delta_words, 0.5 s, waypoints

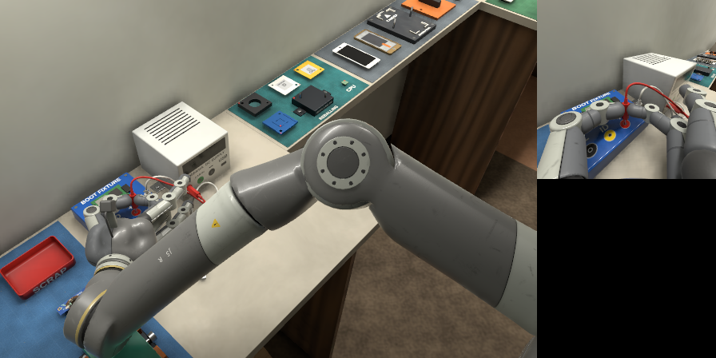R -246 690 585, -7 21 98, 100 1 7, 3, tips 0 -15 158, 30 95 176, 0 11 160, -30 95 176. Camera 754, 0 74 68, 100 0 0

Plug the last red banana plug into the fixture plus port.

R right 2 down 2 near 9 tipnear 2 close 3t500505497i500501499m500491494r500501500
